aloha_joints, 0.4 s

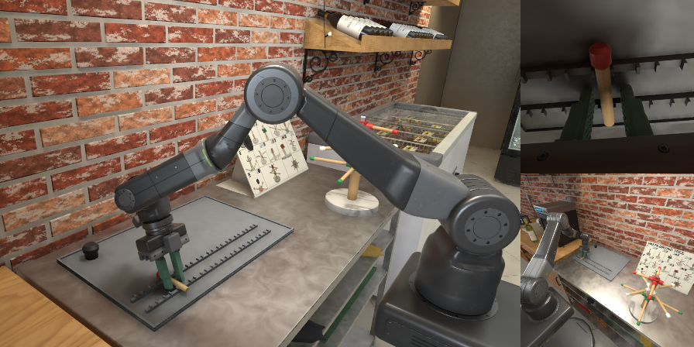R joints -29 69 52 9 75 26, 596 269 27, -33 0 -95, 0 -100 0, 26. Torso joints 539. Base. Camera 18 759 577, 54 -76 -35, -81 -59 5
[-0.513, 1.207, 0.912, 0.163, 1.317, 0.445, 0.23, 0.539, 0.000, 0.000, 0.000]

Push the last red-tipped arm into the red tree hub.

[-0.513, 1.208, 0.910, 0.164, 1.320, 0.445, 0.00, 0.539, 0.000, 0.000, 0.000]
